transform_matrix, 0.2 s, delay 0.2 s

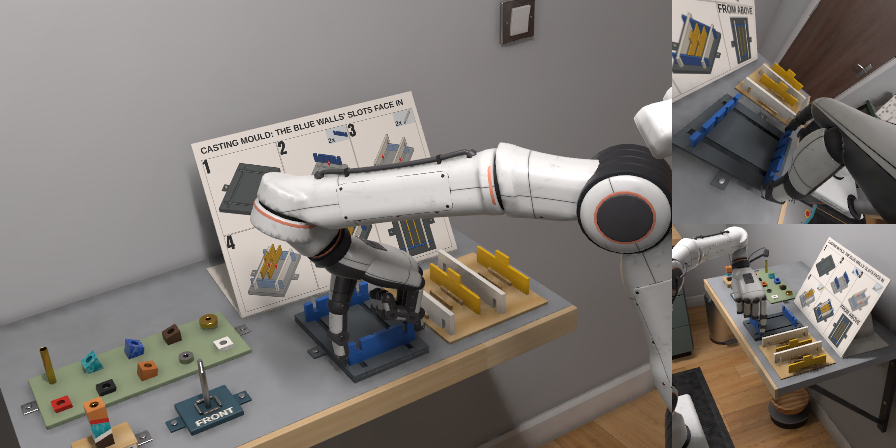R 472 225 46, -3 1 -100, -1 -100 -1, 74, tips 21 2 177, 21 134 179, 9 61 92, -14 58 83, -30 56 78. Camera -462 752 803, 79 -40 -47, -48 -87 -8
matrix: 1.000 -0.007 -0.026 0.472 -0.006 -1.000 0.014 0.225 -0.026 -0.014 -1.000 0.046; gripper: 0.074; thumb: 0.021 0.002 0.177; index: 0.021 0.134 0.179; middle: 0.009 0.061 0.092; ring: -0.014 0.058 0.083; little: -0.030 0.056 0.078

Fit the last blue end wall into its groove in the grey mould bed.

matrix: 1.000 -0.006 -0.026 0.472 -0.006 -1.000 0.015 0.225 -0.026 -0.015 -1.000 0.043; gripper: 0.059; thumb: 0.022 0.019 0.178; index: 0.022 0.118 0.180; middle: 0.009 0.061 0.093; ring: -0.014 0.059 0.083; little: -0.029 0.056 0.079
